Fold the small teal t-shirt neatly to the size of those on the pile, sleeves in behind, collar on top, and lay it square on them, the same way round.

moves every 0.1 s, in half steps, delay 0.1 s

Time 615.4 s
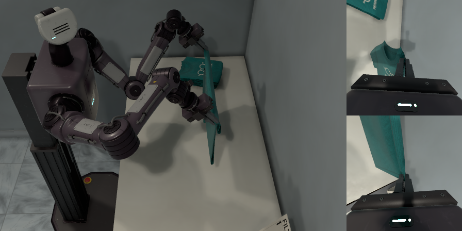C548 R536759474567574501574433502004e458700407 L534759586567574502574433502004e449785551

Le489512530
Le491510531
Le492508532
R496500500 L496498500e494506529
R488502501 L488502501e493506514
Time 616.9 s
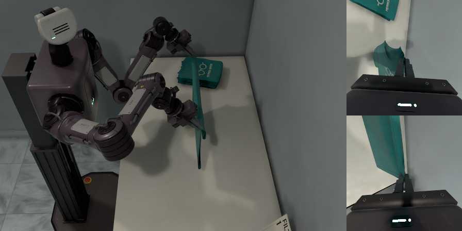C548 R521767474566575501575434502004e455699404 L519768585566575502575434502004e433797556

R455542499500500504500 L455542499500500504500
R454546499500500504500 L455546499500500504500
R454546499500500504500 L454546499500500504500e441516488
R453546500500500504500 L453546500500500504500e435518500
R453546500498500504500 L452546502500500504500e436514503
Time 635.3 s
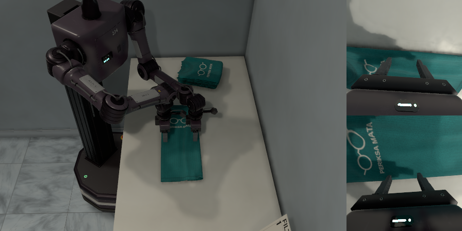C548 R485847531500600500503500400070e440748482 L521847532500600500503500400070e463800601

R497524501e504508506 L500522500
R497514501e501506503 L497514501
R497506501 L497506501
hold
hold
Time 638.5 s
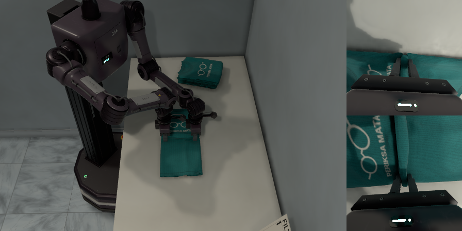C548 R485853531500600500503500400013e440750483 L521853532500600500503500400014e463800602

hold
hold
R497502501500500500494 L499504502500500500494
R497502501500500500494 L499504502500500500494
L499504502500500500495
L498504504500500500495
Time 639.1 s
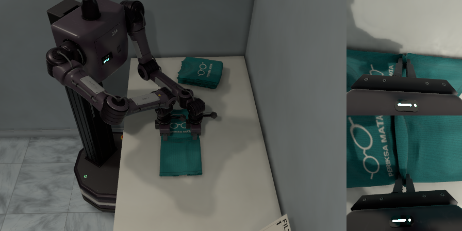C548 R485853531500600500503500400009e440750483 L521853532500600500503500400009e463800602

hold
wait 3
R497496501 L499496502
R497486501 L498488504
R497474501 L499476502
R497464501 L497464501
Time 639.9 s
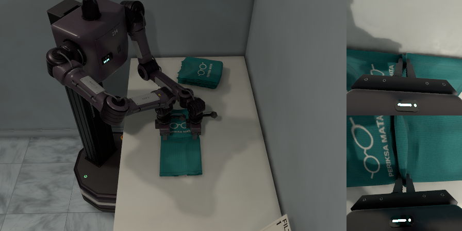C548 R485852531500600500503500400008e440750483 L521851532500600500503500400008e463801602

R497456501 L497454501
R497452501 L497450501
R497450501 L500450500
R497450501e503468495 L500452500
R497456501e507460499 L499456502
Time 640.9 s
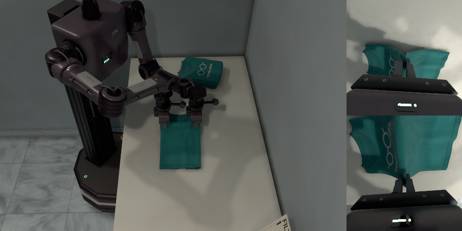C548 R484830531500600500503500400008e440735479 L522830532500600500503500400008e465799599

hold
hold
R499498502
R499494502 L497496501
R497486501e502488501 L497488501e504484497
R497474501e502476501 L498474499e504470497
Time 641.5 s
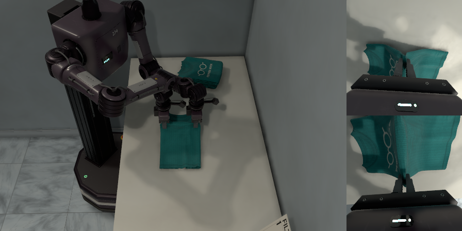C548 R485830531500600500503500400008e440735479 L522830532500600500503500400008e465799599

R497464501e501466503 L499464502e502460496
R497458501e502460501 L499456502e503458495
R499448502e500456500 L497448501e505456494
R499448502e500456500 L497448501e505456494
R497456501e502458501 L499456502e505456496
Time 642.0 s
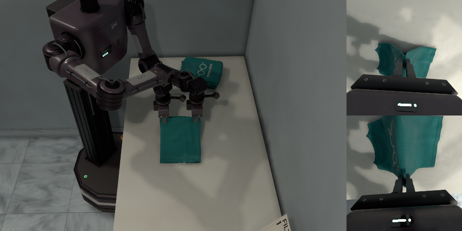C548 R485819531500600500503500400008e440725479 L522819532500600500503500400008e465789599

R497460501e502460501 L499460502e504458497
R499458502e502462501 L499458502e505458496
R499460502e502464501 L497460501e504458497
R497460501e502462501 L497460501e504458497
R497458501e502460501 L497458501e505458496
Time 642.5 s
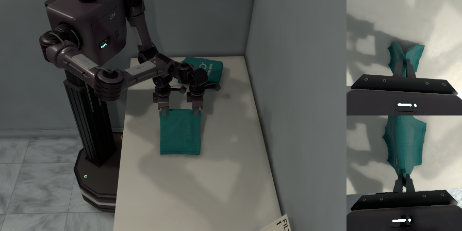C548 R485807531500600500503500400008e440713479 L522807532500600500503500400008e465778599

R497460501e502462501 L499460502e503458495
R497460501e502462501 L499460502e503458495
R498462499e502462501 L497460501e505458496
R498458499e502462501 L497458501e505458496
R497460501e502464501 L499460502e505458496
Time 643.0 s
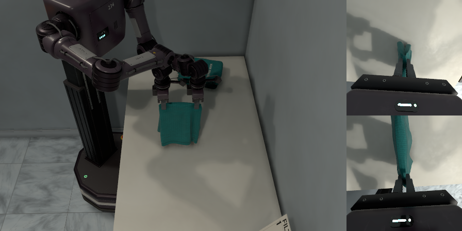C548 R485795531500600500503500400008e440700479 L522795532500600500503500400008e465765599

R496460503e501462503 L497460501e505458496
R499458502e501460503 L497458501e505458496
R499460502e501462503 L499460502e505458496
R497468501e501466503 L499466502e504458497
R497478501e503474504 L497478501e503464499
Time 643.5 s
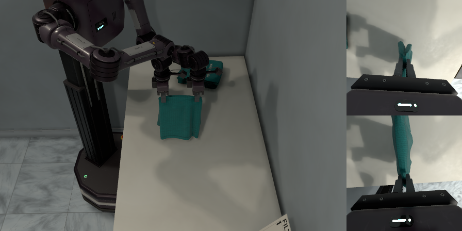C548 R485785531500600500503500400008e440691479 L522785532500600500503500400008e465756599

L497490501
R497496501
hold
hold
R497498501
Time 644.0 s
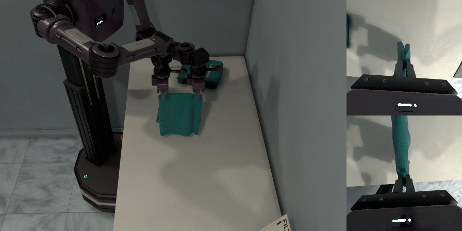C548 R485783531500600500503500400008e440688479 L522783532500600500503500400008e465752599

hold
hold
hold
hold
hold
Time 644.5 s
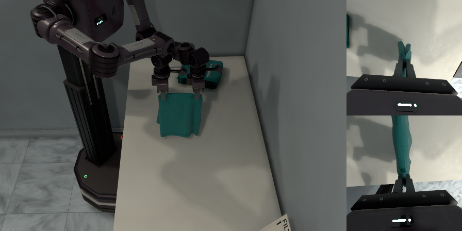C548 R485783531500600500503500400008e440688479 L522783532500600500503500400008e465752599

hold
hold
hold
hold
hold
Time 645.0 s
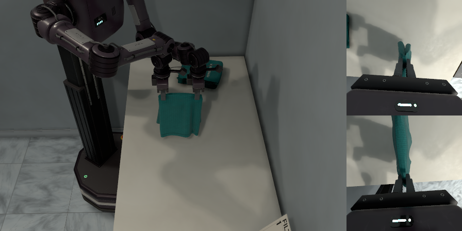C548 R485783531500600500503500400008e440688479 L522783532500600500503500400008e465752599

hold
hold
hold
hold
R495498504500498500500 L496498507
R495496506498498499500e504488505 L495496511498498499500
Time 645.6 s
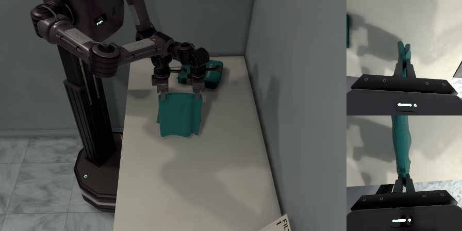C548 R485783531500600500503500400008e440688479 L522783532500600500503500400008e465752599

R491494509498496499500e511480510 L490494515498494499500
R489494512498492499500e511480510 L487494520498494499500
R486494515496492498500e509488509 L486494527498492499500
R485492517496490498500e507492508 L486492531496490498500
R483492520496488498500 L482492536496488498500
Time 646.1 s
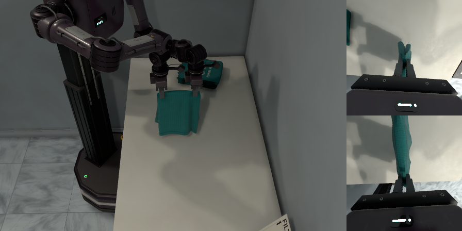C548 R483782533501600498508498400008e442684481 L519782536501600498508498400008e461754603

R482492522497488496500 L480490539496488498500
R480490526497486496500 L479490541496486498500
R480490526495486497500 L475490544496484498500
R480490526495486497500e517480524 L474490545495484497500
R479490527495484497500e518466527 L475490548495484497500
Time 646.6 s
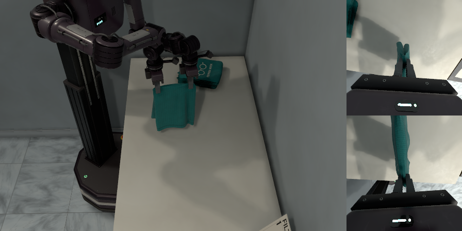C548 R478780540504600495520494402008e444682484 L514779547504600495520494402008e454757613

R476490528495484497500e515472523 L474490550497484496500
R478488529495484497500 L474490547497484496500
R480490526495484497500 L473490544495486497500
R481490524495486497500 L475490544495486497500
R483490525496486498500e513482527 L476490542496486498500
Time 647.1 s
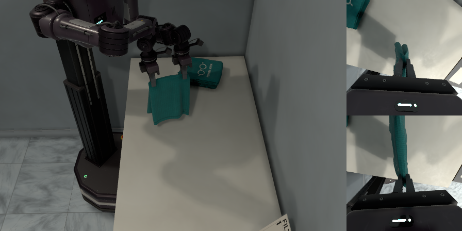C548 R473777547508599491534488407008e448676491 L507777560508599491534488407008e444757625

R484492523496486498500e513466531 L477490540496486498500e475494539
R485492521497488496500e509472530 L478492534496488498500
R486492518497490496500e507488522 L480494530496490498500
R487492516496492498500e507498517 L483494525498490499500
R490494511498494499500e504500509 L485494520499492497500
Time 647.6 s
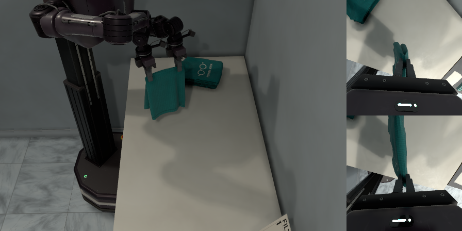C548 R469775554512599488546484412008e452671500 L501775571511599488545484412008e434755637

R492496507498494499500 L489496512499494497500
R493498505 L492496507
L495498506500498500500
hold
hold
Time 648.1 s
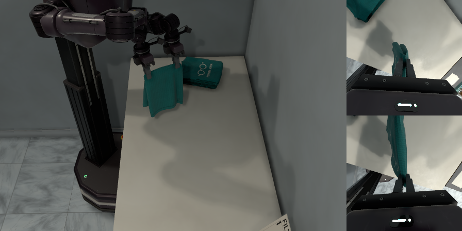C548 R467774556513598487548482414008e452671501 L500774574513598488548483414008e432754640

hold
hold
hold
L496498498
hold
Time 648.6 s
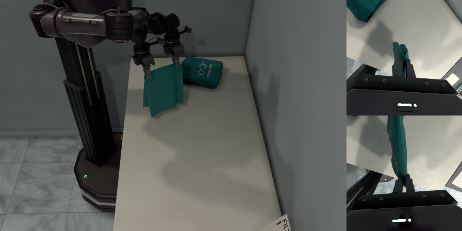C548 R468774556513598487548483414008e452671501 L500774574513598488548483414008e432754640

L496500500
hold
hold
hold
B500500503
B501501511
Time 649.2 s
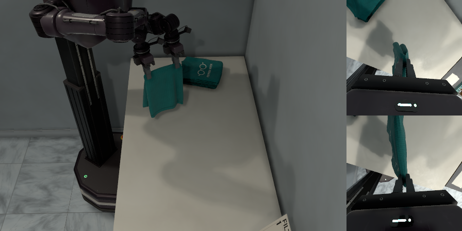C548 R468774556513598487548483414008e452671501 L499774574513598488549483414008e432754640

B503502522
B505503533
B506504543
B506505551
B507505558
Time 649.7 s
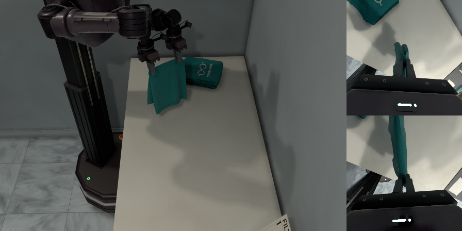C548 R473774564514598489558483421008e463671507 L503774586514598489558483421008e429754643

B508506565
B509507571
L498498499 B509507574
B509507576
B509507577
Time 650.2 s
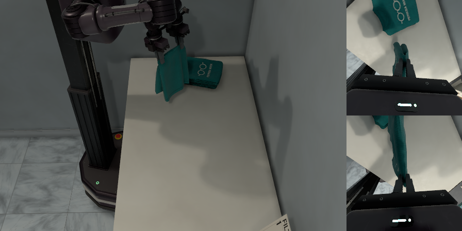C548 R482774585517598493577483439008e486671526 L505774614517598493577483439008e419754649

B509507576
B509507573
B509507569
B508506564
B507505557
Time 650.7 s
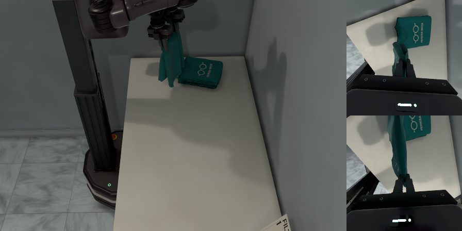C548 R485774611518598498592483465008e508671559 L498774645518598499592483465008e404754653

L497498496 B506504549
B505504540
B504503530
B502502519
B501500509
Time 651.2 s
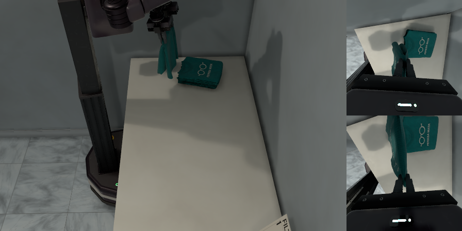C548 R484774622518598501596482478008e513671573 L491774658518598501596483478008e398754653

hold
hold
hold
hold
hold
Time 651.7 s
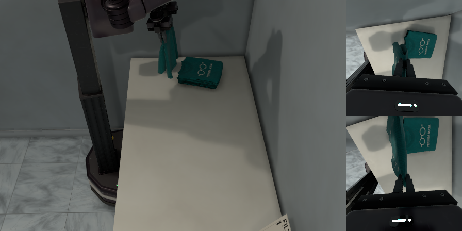C548 R484774622518598501596483479008e514671575 L491774658518598501596483479008e397754653

hold
hold
hold
hold
hold
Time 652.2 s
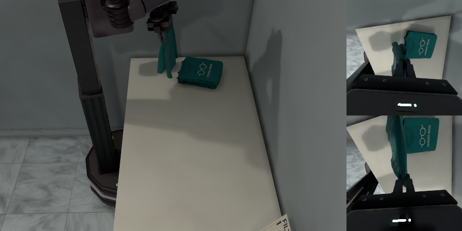C548 R483774623518598501596483479008e514671575 L491774659518598501596483479008e397754653

hold
hold
hold
hold
hold
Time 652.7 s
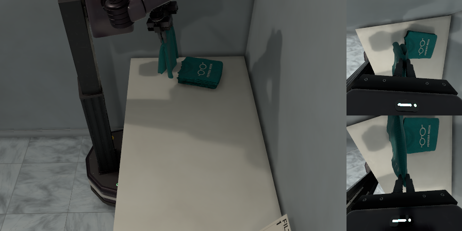C548 R483774623518598501596483479008e514671575 L491774659518598501596483479008e397754653

hold
hold
hold
hold
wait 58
R496502503 L496502503
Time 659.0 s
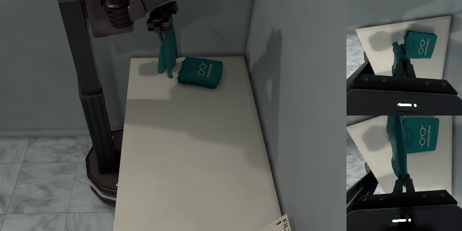C548 R483774623518598501596483479008e514671575 L491774659518598501596483479008e397754653

R494504508502500501500 L494504508502500501500
R495506511504500500500 L495506511504500502500
R494508512504500500500 L494508512504500500500
R494510512504500502500 L495510513504498500500
R494510512505498503500 L495510513504498502500
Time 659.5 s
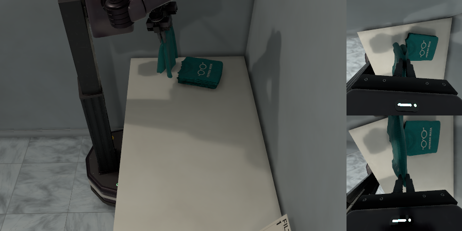C548 R482776626518598503596484478008e513672577 L490776662517598504596484478008e396753653

R494510515 L494510515504500502500
R497512514504500500500 L496512516506500501500
R496514516506500501500 L496514516506500501500
R495514518508500502500 L496514516506500501500
R496516516506500501500 L496516516506498501500
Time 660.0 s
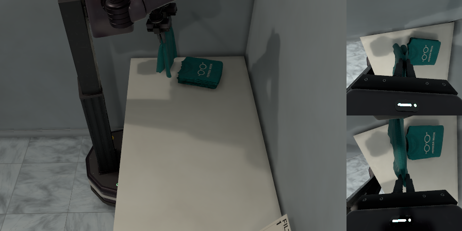C548 R482780631516598508597486478008e513675578 L489780667516598508597486478008e394753655

R497518514505500503500 L499518515506498501500
R501520516507498504500 L501520516505500503500
R505522516508498502500 L504522518506500501500
R511524517506500501500 L509524518506498501500
R514524516506500501500 L512526515508498502500
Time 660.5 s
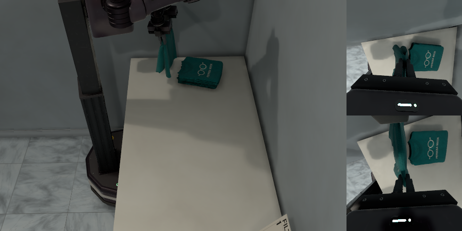C548 R482786636514598514597490478008e513680578 L490786672514598514597489478008e394752659

R516520513506500501500e505508496 L518520514508500502500
R517516506506500501500e506502492 L519516507506500501500
R522510500504498502500 L522510500502498501500
R526506493 L525506495
R531502491499500502500 L531502491497500501500
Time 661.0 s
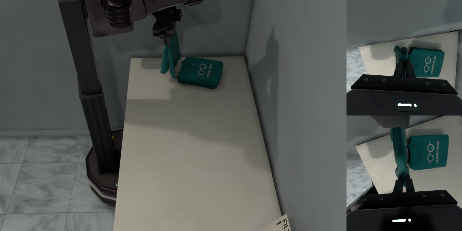C548 R489791639512598518597492478008e515682575 L497791675512598518597492478008e400753664

R536502491496500503500 L536502491
R538504492 L537502494499500502500
R535504493499500502500 L535504493498500504500
R531504491499500502500 L534504491496500503500
R532506490497500501500 L532506490
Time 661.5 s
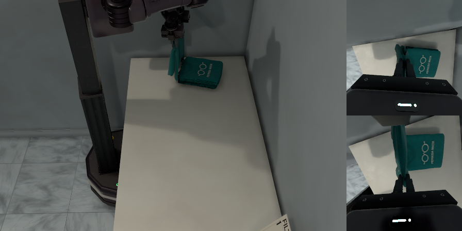C548 R498793637510598516597493478008e517682571 L506793674510598516597493478008e410755663

R530510491497500501500 L530508491497498501500
R530512491496500503500e503500499 L529510492
R530512491 L530512491497500501500
R530512491497500501500 L530514491497500501500
R528514490497500501500 L529514492497500501500
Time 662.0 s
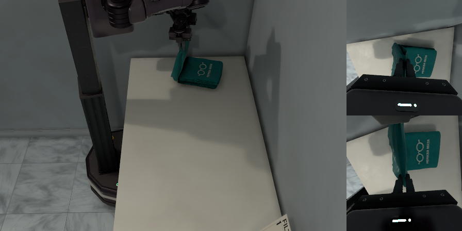C548 R507796636509599513597494478008e517682570 L515796672509599513597494478008e420757661

R527516491497500501500 L527514491497500501500
R527516491497500501500 L525514490497500501500
R524514492 L524514492497500501500
R524512492497500501500 L522514491497498501500
R522514491e501524494 L522514491497498501500
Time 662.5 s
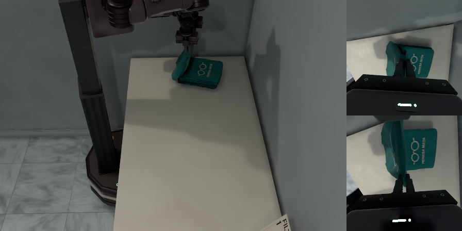C548 R515801634508599510598495479008e518685569 L523801670508599510598495478008e428756659

R520514492497500501500e501530494 L522514493497500501500
R520514492497500501500 L522514493
R520512492 L520514492497500501500
R519512494498500499500e497516501 L517512493
R516514495497500501500e496524503 L514512494498500499500
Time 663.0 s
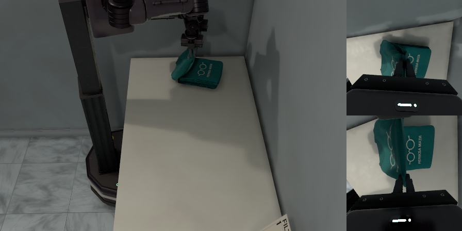C548 R522805632507599507598495479008e517691568 L530806668506600507598495479008e435755657

R514512494497500501500e496522503 L513512496498500499500
R514512494e496516507 L513512496497500501500
R513510496498500499500e495512509 L513510496497498501500
R509510496 L512508495
R509508496498500499500 L509508496498500499500
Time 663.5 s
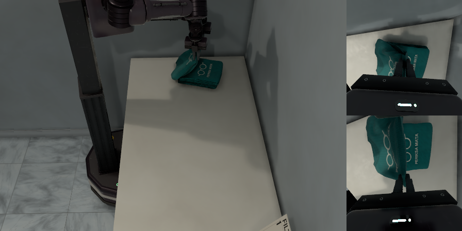C548 R526809631506600505598495479008e517694568 L534809667506600505598495479008e439755656

R509508496 L508506497
R506506496 L508506497
R504502497499500502500
hold
hold
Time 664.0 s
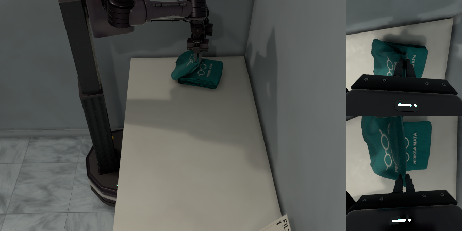C548 R528811631506600504598495479008e516696570 L536811667507600504598494479008e441754655

hold
hold
L498498499499500502500
hold
Re500504500 L499496497e507504499
Re504506497 Le505512498
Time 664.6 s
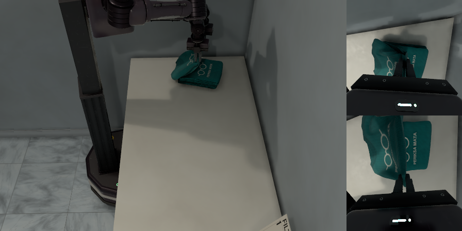C548 R528811631506600504598495479008e516696569 L536811667506600504598495479008e442754655

Re504506497 Le506516501
Re505508496 Le506520501
R497496496e505510494 Le506524501
Re505512494 Le508528502
Re505514494 Le508532502
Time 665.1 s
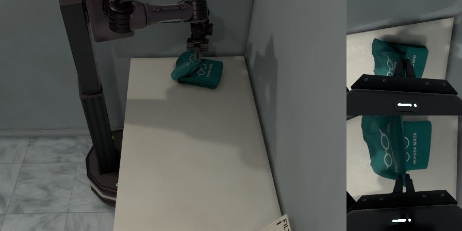C548 R528811631506600504598495479008e518698568 L536811667506600504598495479008e442761655

Re505516494 Le510536503
Re504516493 Le512536504
Re504516493 Le512536504
Re504518493 Le512536504
Re503518495 Le512536502
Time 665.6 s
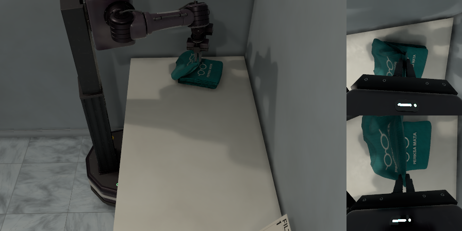C548 R528811631506600504598495479008e519701566 L536811667506600504598495479008e443770656

Re503518495 Le514536503
R498500499e501518494 Le514536503
Re501518494 Le514534503
Re500516496 Le514530503
Re500514496 Le514526503
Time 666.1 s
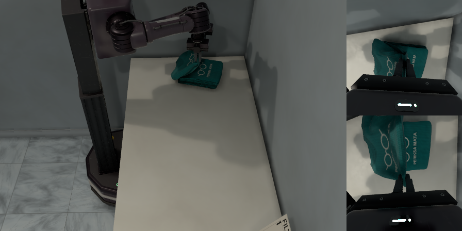C548 R528811631506600504598495479008e519706563 L536811667506600504598495479008e445780657

Re499514497 Le512522502
Re499512497 L498500499e511516501
R497500496e500510500 Le508512502
R497502496
hold
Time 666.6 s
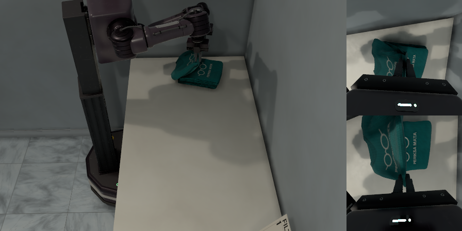C548 R528811631506600504598495479008e520709562 L536811667506600504598495479008e447786657

hold
hold
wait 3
R501500498 L501502498
R504504497 L504504497
R507508495499500502500 L509506496499498502500
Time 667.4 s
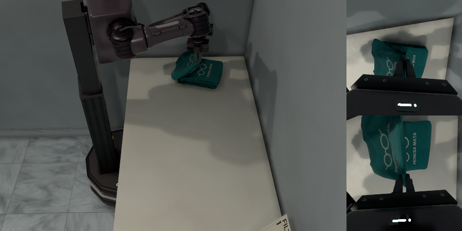C548 R529811631506600504598495479008e520709562 L536811667506600504598495479008e447786657

R513512493 L512510495
R517514493499500502500 L516514495499500502500
R519516494498500504500 L520516492499500502500
R523520494 L522520491498500504500
R524524492496500503500 L524522492496500503500
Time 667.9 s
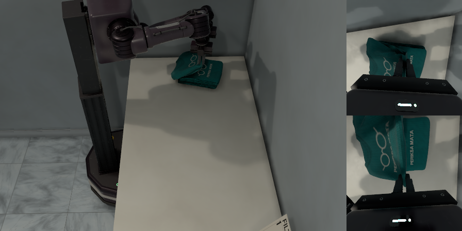C548 R533815630503600503598497479008e519711563 L541815666504600503598497479008e451785657

R528524490496500503500 L526524493496498503500
R530524491498500504500 L529524492498498504500
R529526492501500507500 L529526492501500507500
R527526491502500510500 L527526491502500510500
R527526491501500512500 L529526492501500512500
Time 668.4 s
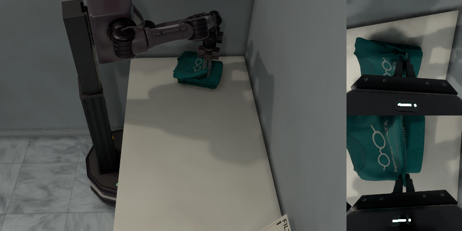C548 R542823628498600501598502479008e519717566 L549823664498600501598502479008e459781655

R527526491503500513500 L527526491503500513500
R524524492503500513500 L526524493503498511500
R522522491503500511500 L523520494503498511500
R520520492504500509500 L519518494502500510500
R517518493503500508500 L517516493503500508500
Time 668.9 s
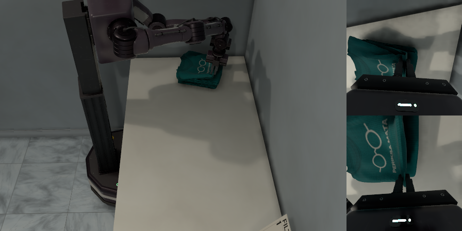C548 R550831626485599503597515479008e515726572 L558831662485599503597515480008e475768655

R514514494501500507500 L516512495502500505500
R512508495502500505500 L511508497502500505500
R507504495501500503500 L505506498e546440494
R503502495499500502500 L501500498501500503500e535444498
L496498495
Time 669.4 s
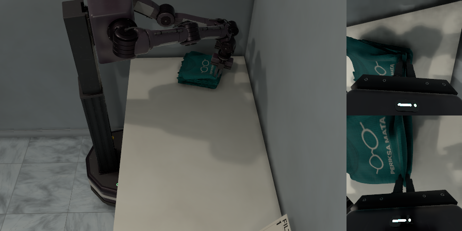C548 R554834626481598504596520479008e511732579 L562834662480598504596520480008e484756654

R496498495
hold
hold
R494498495502500501500
hold
hold
